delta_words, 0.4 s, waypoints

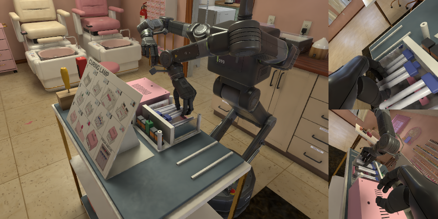R -45 373 1038, 8 91 -41, 18 -42 -89, 14, tips 15 32 125, 24 61 126, 6 61 125, -10 40 66, -21 40 59. L 82 484 772, 0 100 0, -59 0 81, 21, tips 14 -29 124, 24 -65 125, 6 -66 125, -10 -43 56, -22 -42 51. Base. Camera 577, 1 53 85, 100 -2 0

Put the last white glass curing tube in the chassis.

R right 0t500500500m500500500r500500500l500500500 L left 2 down 2 tipnear 2 tipleft 1 close 14t501483495i499509497m500508497r500501500l501501501
